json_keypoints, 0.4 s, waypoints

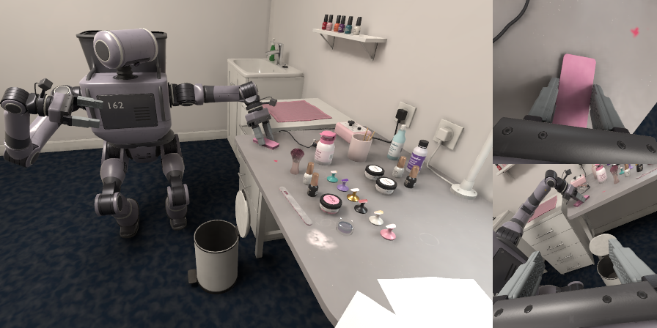R 410 -57 905, -9 96 -27, 96 1 -28, 94. L 406 537 758, 43 27 -86, 54 -84 0, 46. Camera 1355 181 1229, -83 24 -50, 26 97 4
{"right": {"points": [420.7, -171.7, 938.1, 355.1, -57.5, 920.9, 464.7, -56.2, 889.5]}, "left": {"points": [355.3, 504.5, 861.9, 424.3, 509.1, 758.4, 388.5, 565.0, 758.3]}}

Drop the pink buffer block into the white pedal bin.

{"left": {"points": [352.8, 501.2, 874.0, 420.9, 507.4, 770.5, 387.0, 560.2, 770.4]}}
